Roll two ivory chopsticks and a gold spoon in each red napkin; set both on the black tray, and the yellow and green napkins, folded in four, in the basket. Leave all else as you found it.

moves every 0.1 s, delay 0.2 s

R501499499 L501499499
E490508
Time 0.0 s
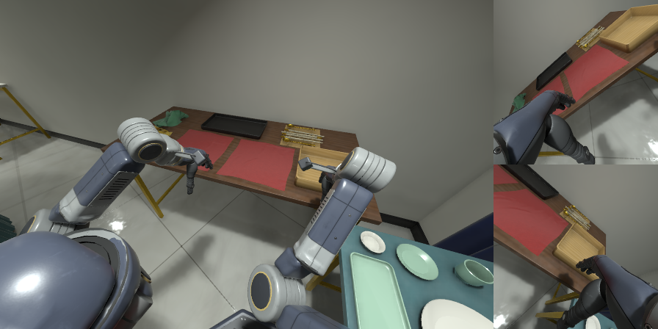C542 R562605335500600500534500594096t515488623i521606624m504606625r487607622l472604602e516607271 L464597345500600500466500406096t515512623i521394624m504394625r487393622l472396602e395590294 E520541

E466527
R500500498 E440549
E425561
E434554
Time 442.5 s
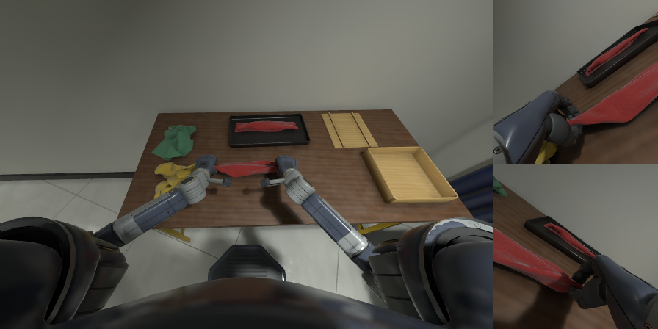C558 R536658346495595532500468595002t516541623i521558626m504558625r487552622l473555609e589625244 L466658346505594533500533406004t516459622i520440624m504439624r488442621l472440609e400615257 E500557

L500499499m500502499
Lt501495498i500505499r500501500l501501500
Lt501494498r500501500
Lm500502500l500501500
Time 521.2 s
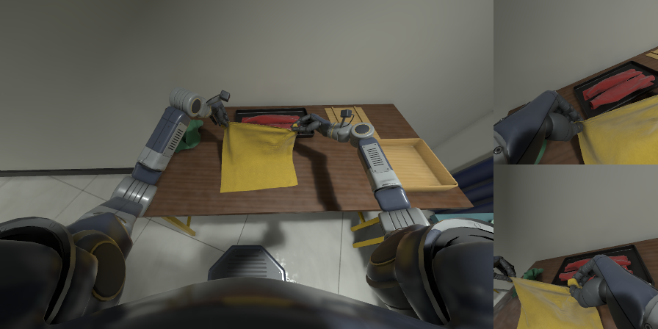C558 R551628376411546500499498600000t515545622i521555625m504554625r487550622l473552609e601610272 L479623379534594502501502400000t514459625i522449626m503452626r487453622l472451609e423610293 E500557

R500511505506498500500 L496513490506498500500
R500509501506498500500 L498511489506498500500
R500507497505499500500 L498509488505498500500
R500505492505499499500 L498507485504498501500
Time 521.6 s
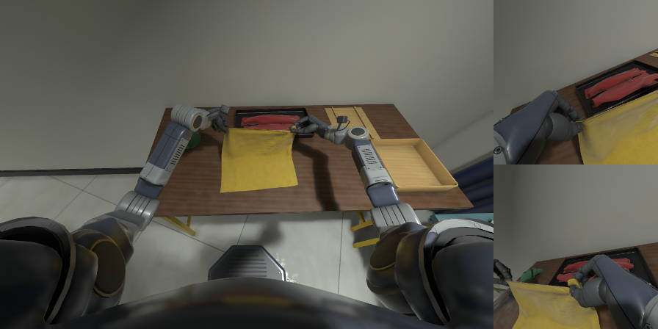C558 R551633379411545500496490599000t515544622i521555625m504554625r487550622l473552609e597612275 L478629376534593511504510401000t514459625i522449626m503452626r487453622l472451609e423617285 E500557

R500503489505499498500 L498506483504498502500
R500503486505499498500 L499505481505499502500
R500503484505499498500 L499505480505499502500
R500503482505499498500e499507485 L499506480505498502500
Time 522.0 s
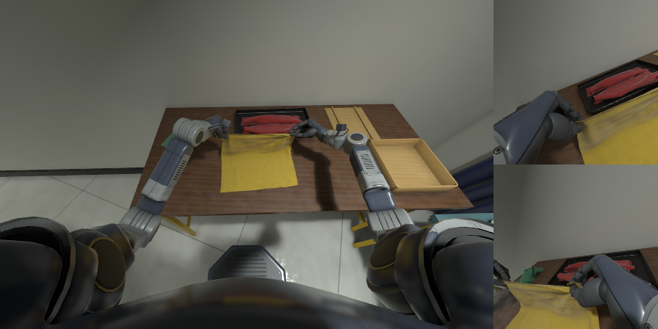C558 R551636376412547502494483598000t515544622i521555625m504554625r487550622l473552609e595615273 L478632370532593518507517402000t514459625i522449626m503452626r487453622l472451609e425623276 E500557

R500504482505499499500e498507485 L499507480505498503500
R500505483505499499500 L499508479505499503500
R500506482506499499500 L499510479505499502500
R500507481506500499500 L499511478505499502500
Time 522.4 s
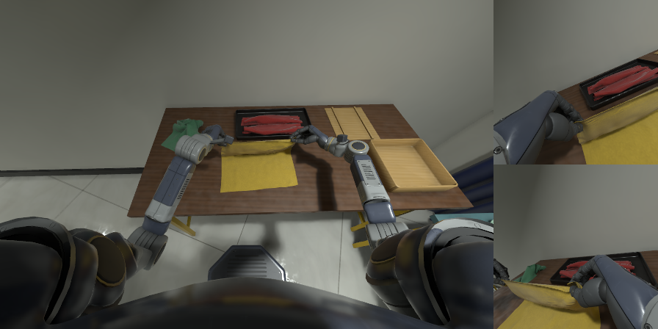C558 R551637370413548505492477597000t515545622i521555625m504554625r487550622l473552609e594618266 L478634363528593525508524403000t515460625i522449626m503452626r487453622l472451609e430629264 E500557

R501508480506500499500 L499512477506499502500
R501509479506500499500 L499512477506499502500
R501509478506500499500 L500512478506499502500
R500509480506500499500 L499513479505499502500
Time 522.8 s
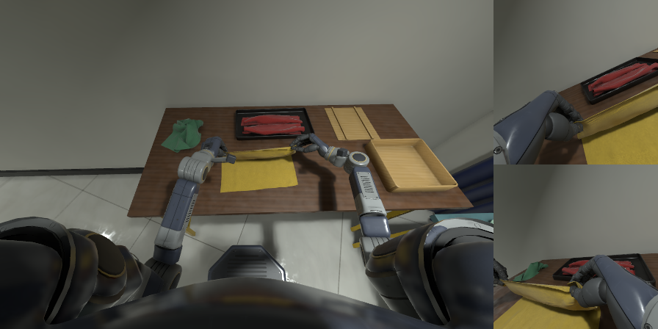C558 R551641363413549509491468594000t515544622i521555625m504554625r487550622l473552609e589624258 L477639354525591533509532406000t515460625i522449626m503452626r487453622l472451609e443633245 E500557

R500509482505499499500 L499513480505499502500e540487462
R500509483505499498500e490505487 L499512481505499502500
R500510484505500498500e489505487 L499512482505499502500
R500510484505501498500 L499513483504499502500e504490475
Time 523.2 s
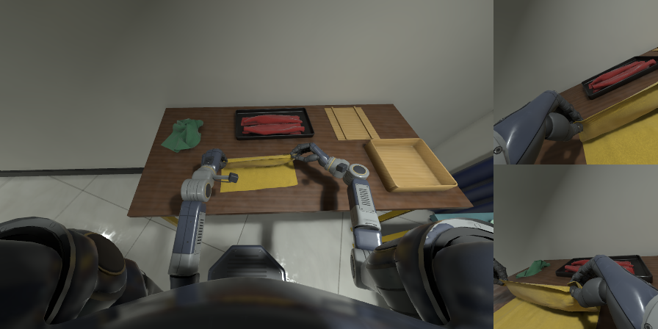C558 R551646354414549513491460591000t515544622i521555625m504554625r487550622l473552609e582628251 L477645345521588541509540409000t515460625i522450626m503452626r487453622l472451609e463630226 E500557

R500510484504501497500 L499513483504499502500e496492478
R500509485504501497500 L499512484504499502500e495492479
R500510486505502497500 L499513485504499502500e497491481
R501509488504502497500 L499511487504499501500
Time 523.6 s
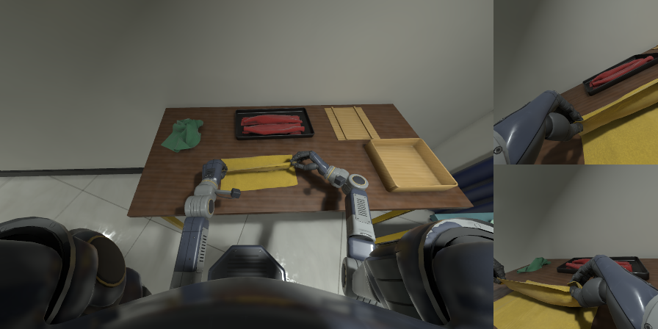C558 R551650347416551518490454588000t515544622i521555625m504554625r487550622l473552609e575630245 L477651338518586548509547412000t515460625i522450626m503452626r487453622l472451609e467624215 E500557

R501508489503501498500 L499510488503499501500
R501506491503501498500 L500507491502500501500
R501504494 L500505494501500501500
L499502496
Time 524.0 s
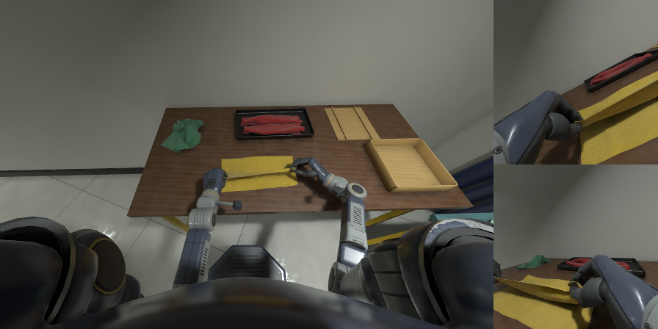C558 R551654343418552523491449585000t515544622i521555625m504554625r487550622l473552609e567632242 L477656333515584552509551415000t515460625i522450626m503452626r487453622l472451609e466621207 E500557

R501500498
hold
hold
hold
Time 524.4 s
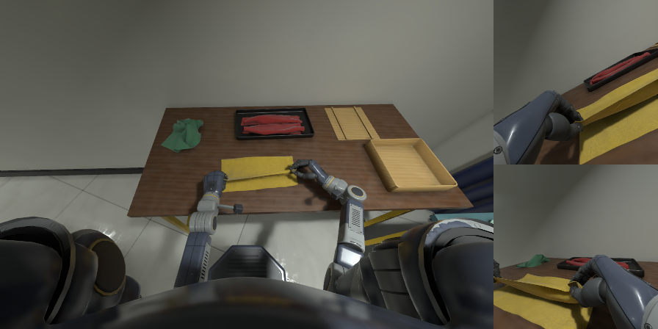C558 R551655342419553524491448585000t515544622i521555625m504554625r487550622l473552609e564633241 L477657332514584553509552415000t515460625i522450626m503452626r487453622l472451609e467620206 E500557

Le495502500
hold
Le489503501
Le486504501
Le487504501
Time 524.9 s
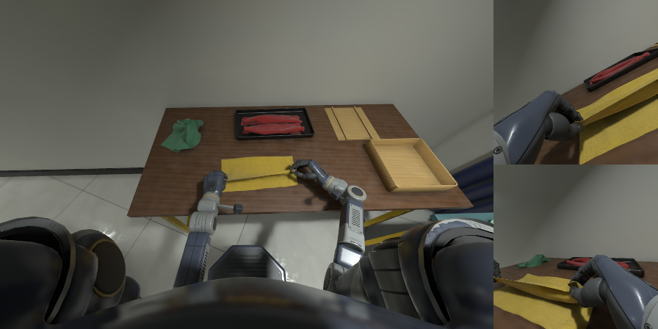C558 R551655342418553524491448585000t515544622i521555625m504554625r487550622l473552609e564633241 L477657332515584553509552415000t515460625i522450626m503452626r487453622l472451609e466620206 E500557

Le488504501
Le487504502
L499500500e485503502
Le484503503
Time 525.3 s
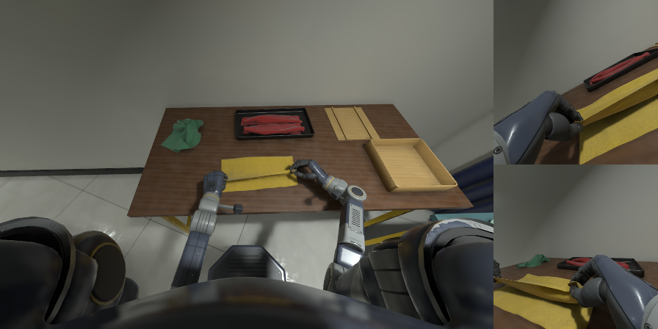C558 R551655342419553524491448585000t515544622i521555625m504554625r487550622l473552609e564633241 L477657332515584553509552415000t515460625i522450626m503452626r487453622l472451609e460621206 E500557

Le484504503
Le483504503
Le481504504
Le480503505
